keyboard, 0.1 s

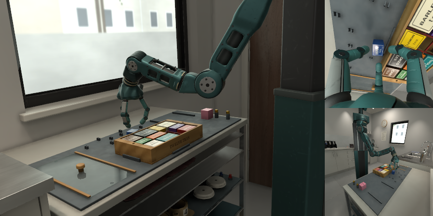R -133 293 1063, 1 100 0, 62 -1 -78, 53, tips 0 -35 152, 30 17 152, -30 17 152. Base. Camera 381, -1 22 97, 100 6 0

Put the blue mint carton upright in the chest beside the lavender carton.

> x10 thumb 0 1 0
